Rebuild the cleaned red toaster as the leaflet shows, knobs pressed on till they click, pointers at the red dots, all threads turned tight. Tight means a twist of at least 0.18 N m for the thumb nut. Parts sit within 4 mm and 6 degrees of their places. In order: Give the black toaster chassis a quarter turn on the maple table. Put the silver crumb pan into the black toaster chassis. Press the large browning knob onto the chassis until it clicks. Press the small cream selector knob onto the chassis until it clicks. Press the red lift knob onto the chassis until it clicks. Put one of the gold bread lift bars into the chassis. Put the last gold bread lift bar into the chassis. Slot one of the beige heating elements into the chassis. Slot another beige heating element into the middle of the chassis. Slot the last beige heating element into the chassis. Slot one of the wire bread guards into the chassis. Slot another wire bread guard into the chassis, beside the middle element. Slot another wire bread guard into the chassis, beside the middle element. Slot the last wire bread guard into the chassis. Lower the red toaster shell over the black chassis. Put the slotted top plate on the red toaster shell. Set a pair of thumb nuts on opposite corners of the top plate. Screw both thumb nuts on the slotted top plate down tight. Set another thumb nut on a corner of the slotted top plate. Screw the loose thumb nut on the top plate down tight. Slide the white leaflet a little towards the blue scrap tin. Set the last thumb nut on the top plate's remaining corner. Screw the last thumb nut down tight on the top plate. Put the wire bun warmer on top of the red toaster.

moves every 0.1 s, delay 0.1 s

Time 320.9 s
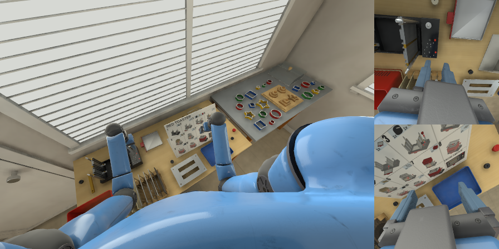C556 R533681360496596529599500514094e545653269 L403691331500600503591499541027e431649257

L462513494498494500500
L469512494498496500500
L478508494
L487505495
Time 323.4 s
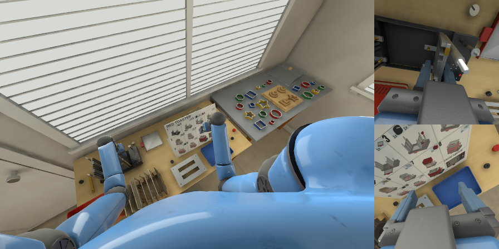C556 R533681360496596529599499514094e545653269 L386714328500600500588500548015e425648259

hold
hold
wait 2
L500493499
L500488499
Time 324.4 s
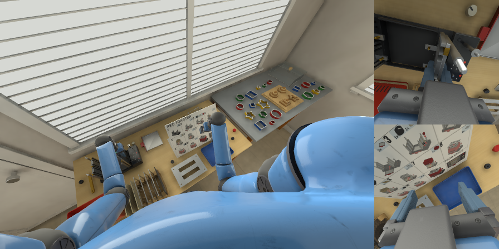C556 R534681360497596529599499514094e546653268 L386711327502600501588498548016e427648258

hold
hold
L497481501499498503500
L495468502499495503500
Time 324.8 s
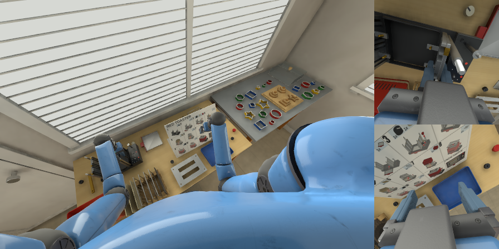C556 R534681360496596529599499514094e545653268 L386707327502600500587498549016e426648258

L493466503500489503500
L493474502500484502500
L493480503499482501500
L492483503499482502500
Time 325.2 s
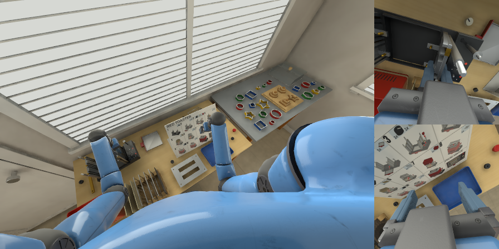C556 R534681360496596529599499514094e545653269 L383698329500600501577499564016e424646261

L491486503500482502500
L491488502499481501500
L491489502499481501500
L492489502499482502500
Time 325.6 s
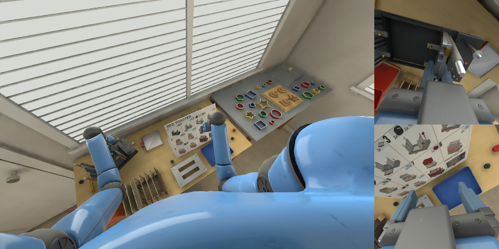C556 R534681360496596529599499514094e546653268 L378695331500600500552500585016e421644264

L492491501498482502500
L492491500498482501500
L491492500498482501500
L491494500498482501500
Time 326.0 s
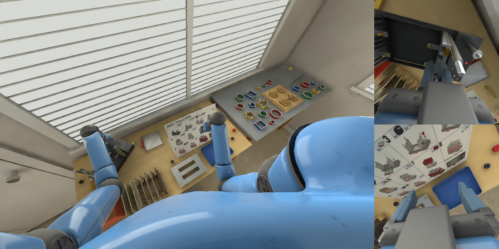C556 R534681360496596529599499514094e545653268 L374695332500600499529501596016e418643266

L492494499498482500500
L492494498497482500500
L492496498497482500500
L491496498497482501500
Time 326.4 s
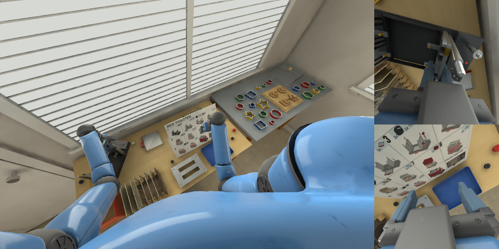C556 R534681360496596529599499514094e546653268 L369696332502600497497503600016e415640268

L492498497497482501500
L492500496497482500500
L491502496497482500500
L490504496496482500500
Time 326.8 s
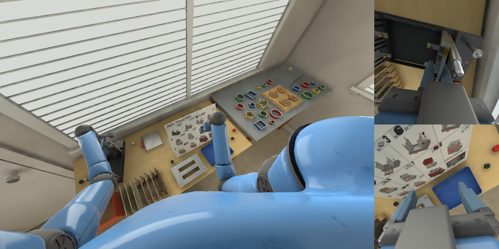C556 R534681360496596529599499514094e545653268 L365700331502600495468505595016e412638270

L490506496496484500500
L491507496497486500500
L494507496498490500500
L496504497498494500500
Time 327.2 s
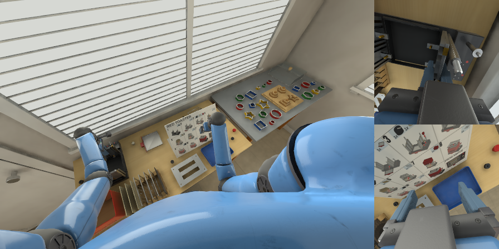C556 R534681360496596529599499514094e546653268 L360705330503600493449507586016e409636272

L499499498498497499500
hold
hold
hold
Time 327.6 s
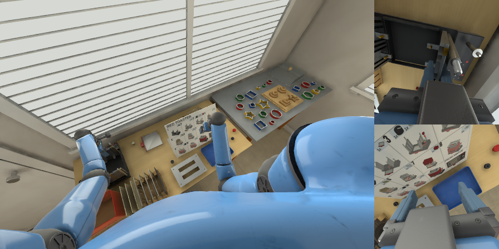C556 R534681360496596529599499514094e546653268 L359708330504600494446507584016e408635273

hold
L501492498497500499500
hold
L502493499498501498500
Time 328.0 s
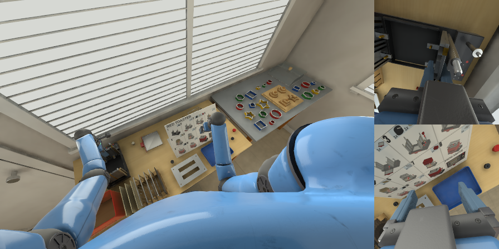C556 R534681360496596529599499514094e546653268 L359708330504600492446509584016e407634273

L503497499499501497500
L502499498499501497500
L502499498499502498500
L502498498499502498500
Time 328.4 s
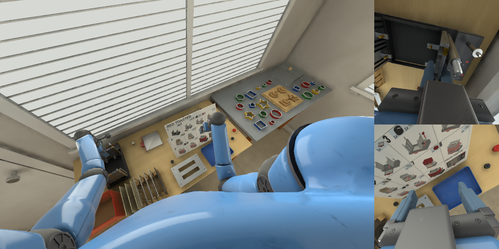C556 R534681360496596529599499514094e546653268 L360711330507600494449509585016e406633274

L502499498
L501499498
L501499499499500499500
L502497499
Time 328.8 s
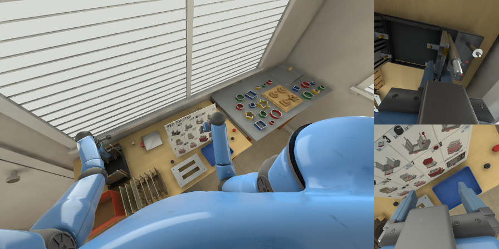C556 R534681360496596529599499514094e545653268 L359713330508600494449509586016e405633274

L502495499498500499500
hold
hold
hold
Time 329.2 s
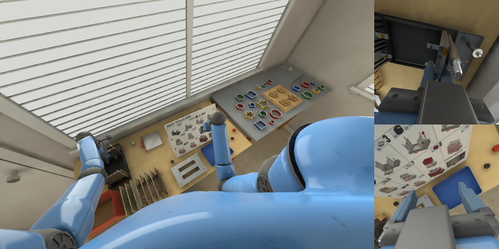C556 R534681360496596529599499514094e545653269 L359713330508600495449508586016e405633275

L502500498499500499510
hold
hold
hold
